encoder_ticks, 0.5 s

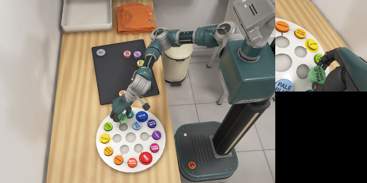R joints 56 32 -70 105 35 -72 49, 552 2 77, 0 0 -100, 94 34 0, 37, tips 15 20 124, 24 73 125, 7 72 125, -11 42 56, -22 42 51. Torso joints 664. Base. Camera 532 599 1232, -5 -54 -84, -99 11 -1
2686,2414,1247,3243,2447,1233,2604,37,15,20,124,24,73,125,7,72,125,-11,42,56,-22,42,51,664,0,0,2048

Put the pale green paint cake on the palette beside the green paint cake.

2673,2367,1231,3203,2421,1249,2600,23,16,34,121,23,64,124,6,65,123,-11,42,56,-22,42,51,664,0,0,2048
